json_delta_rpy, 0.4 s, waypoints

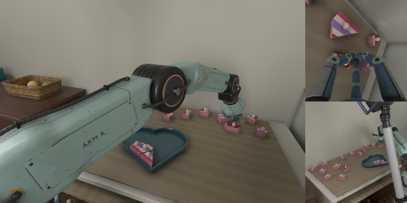R 715 -422 67, 51 -36 -78, -10 -93 36, 5, tips 0 -11 147, 9 5 146, -9 5 146. Base. Camera -73 -270 452, 87 28 -40, 32 -95 2

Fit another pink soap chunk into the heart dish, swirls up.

{"arm": {"position": {"x": -4.4, "y": 2.9, "z": -16.1}, "rotation": {"roll": 0.6, "pitch": 1.0, "yaw": 0.0}, "grip": 0.04, "thumb": {"thumb_x": 0.0, "thumb_y": -0.2, "thumb_z": 0.1}, "index": {"index_x": 0.2, "index_y": 0.2, "index_z": 0.1}, "middle": {"middle_x": -0.3, "middle_y": 0.1, "middle_z": 0.2}}}
